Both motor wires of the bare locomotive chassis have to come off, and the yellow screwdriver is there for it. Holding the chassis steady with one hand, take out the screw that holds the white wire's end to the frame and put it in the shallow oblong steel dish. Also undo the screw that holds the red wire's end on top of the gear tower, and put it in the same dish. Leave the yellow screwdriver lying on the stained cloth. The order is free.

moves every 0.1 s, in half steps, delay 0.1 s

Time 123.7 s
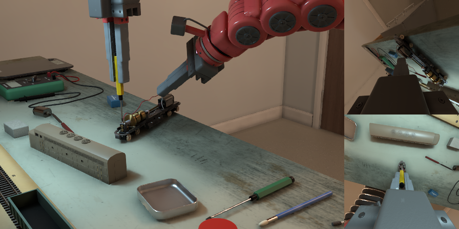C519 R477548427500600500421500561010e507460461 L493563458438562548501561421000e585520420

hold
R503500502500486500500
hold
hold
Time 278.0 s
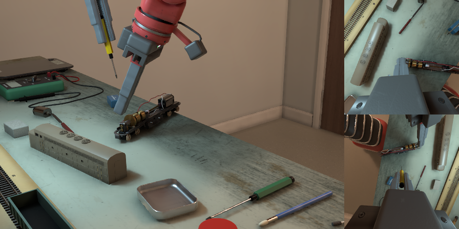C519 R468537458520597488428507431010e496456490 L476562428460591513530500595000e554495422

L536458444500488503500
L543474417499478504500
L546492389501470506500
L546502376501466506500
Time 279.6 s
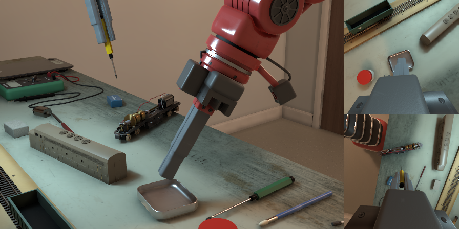C519 R468537458520597488428507431010e496456490 L496566372451587492483500598000e575509401

hold
L503514500
L503528500
L503534500
L503528500
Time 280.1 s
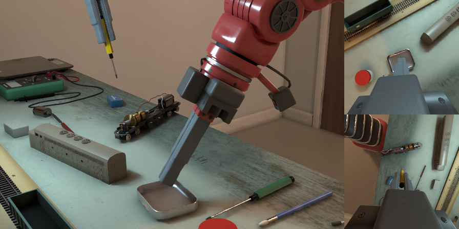C519 R468537458520597488428507431010e496456490 L496569372451587491483500598000e575509401

L503520500
L500516500500500500514
hold
hold
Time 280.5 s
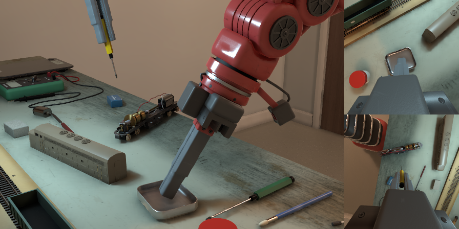C519 R468537458520597488428507431010e496456490 L496573372451587492483500598004e575511400

L503498500
hold
hold
L503498500
hold
hold
L503498500
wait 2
L500480500
L497460500
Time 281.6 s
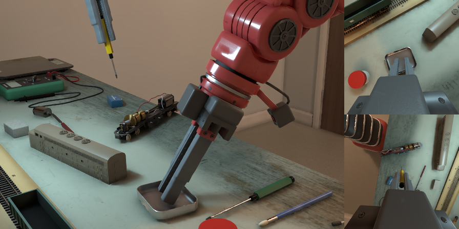C519 R468537458520597488428507431010e496456490 L496573372451587492483500598014e575511400

L493440499
L493432499
L493434499
L494442498
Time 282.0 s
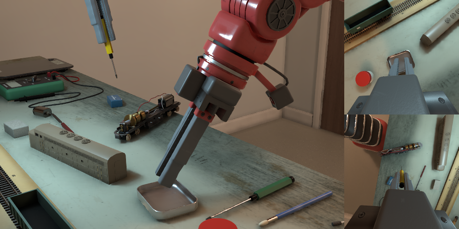C519 R468537458520597488428507431010e496456490 L495566372451587492483500599014e574508400

L497462498500500500500
hold
hold
hold
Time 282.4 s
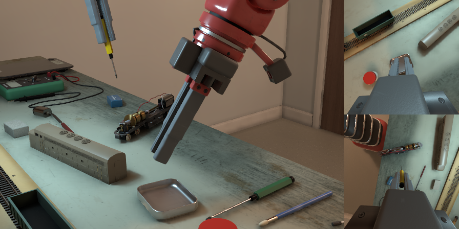C519 R468537458520597488428507431010e496456490 L494559372451587491483500598014e572505400

L503496500
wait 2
L498492506505492504486
L492486514508484506500
L488478521513472510500
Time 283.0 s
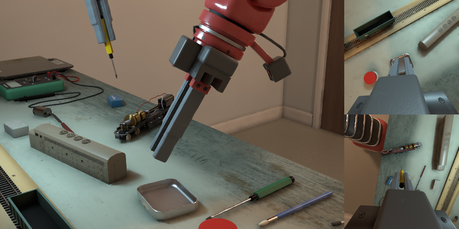C519 R468537458520597488428507431010e496456490 L494558372451587491482499598010e572505400

L485472529517466511500
L482470532520462513500
L481470534522460514500
L481472534522458514500
